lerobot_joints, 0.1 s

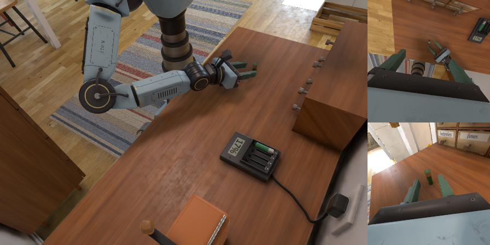R joints 19 53 -57 122 -130 13 -6, 370 -69 38, 47 83 -32, 87 -49 -1, 45. L joints 116 6 -90 77 115 -98 73, 421 -32 340, 0 0 -100, 0 -100 0, 110. Torso joints 202. Camera 620 -714 640, -41 45 -79, 82 56 -11
{"right_j1.pos": 19.0, "right_j2.pos": 53.4, "right_j3.pos": -57.4, "right_j4.pos": 122.3, "right_j5.pos": -130.4, "right_j6.pos": 13.3, "right_j7.pos": -6.1, "right_grip.pos": 41, "left_j1.pos": 116.5, "left_j2.pos": 5.5, "left_j3.pos": -90.0, "left_j4.pos": 76.7, "left_j5.pos": 115.2, "left_j6.pos": -98.3, "left_j7.pos": 73.1, "left_grip.pos": 100, "t1.pos": 201.9}

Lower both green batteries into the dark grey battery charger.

{"right_j1.pos": 19.7, "right_j2.pos": 50.2, "right_j3.pos": -57.5, "right_j4.pos": 120.3, "right_j5.pos": -131.0, "right_j6.pos": 14.7, "right_j7.pos": -6.5, "right_grip.pos": 24, "left_j1.pos": 116.5, "left_j2.pos": 5.5, "left_j3.pos": -90.0, "left_j4.pos": 76.7, "left_j5.pos": 115.3, "left_j6.pos": -98.3, "left_j7.pos": 73.1, "left_grip.pos": 100, "t1.pos": 201.9}
